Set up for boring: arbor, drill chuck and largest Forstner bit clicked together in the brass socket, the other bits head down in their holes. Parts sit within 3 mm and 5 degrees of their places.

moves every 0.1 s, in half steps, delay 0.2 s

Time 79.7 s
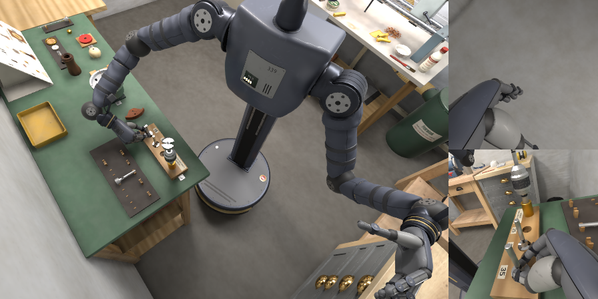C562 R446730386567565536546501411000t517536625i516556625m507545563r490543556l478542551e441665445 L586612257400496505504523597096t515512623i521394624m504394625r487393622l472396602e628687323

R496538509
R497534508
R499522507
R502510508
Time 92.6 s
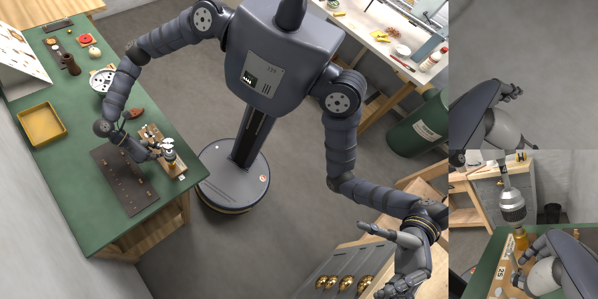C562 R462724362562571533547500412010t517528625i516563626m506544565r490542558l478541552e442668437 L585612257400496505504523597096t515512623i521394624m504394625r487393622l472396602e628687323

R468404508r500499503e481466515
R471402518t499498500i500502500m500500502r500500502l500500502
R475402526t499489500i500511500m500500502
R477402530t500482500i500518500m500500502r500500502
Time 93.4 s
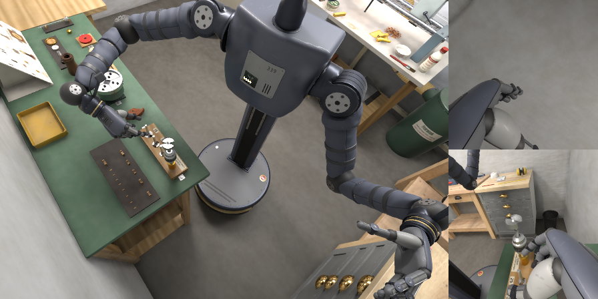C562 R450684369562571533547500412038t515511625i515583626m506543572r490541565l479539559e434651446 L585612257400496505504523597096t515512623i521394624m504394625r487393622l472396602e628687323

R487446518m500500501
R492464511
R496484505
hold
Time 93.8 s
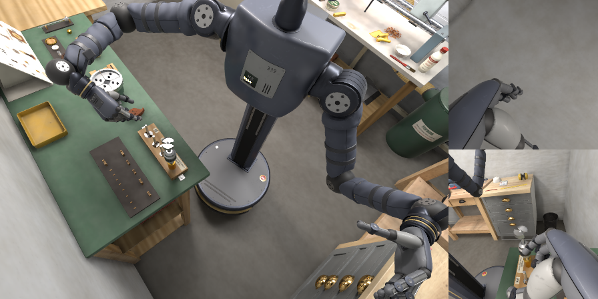C562 R447671374562571533547500412040t515510624i515584626m506544574r490540566l479539559e432643451 L585612257400496505504523597096t515512623i521394624m504394625r487393622l472396602e628687323

R500500500
hold
hold
hold
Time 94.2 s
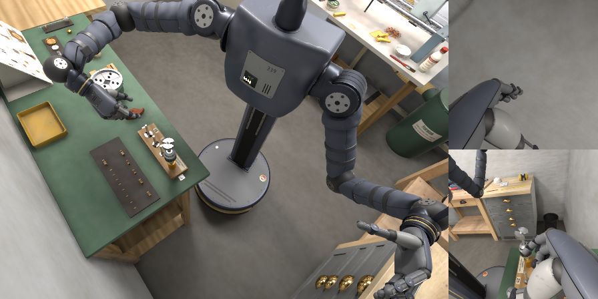C562 R447669374562571533547500412040t515509624i515585626m506544574r490540566l479539559e432642451 L585612257400496505504523597096t515512623i521394624m504394625r487393622l472396602e628687323

hold
hold
hold
hold
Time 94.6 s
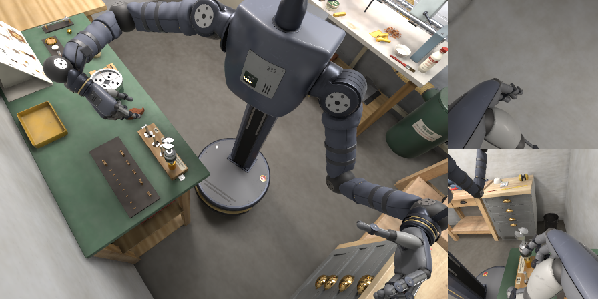C562 R447669374562571533547500412040t515509624i515585626m506544574r490540566l479539559e432642451 L585612257400496505504523597096t515512623i521394624m504394625r487393622l472396602e628687323

done
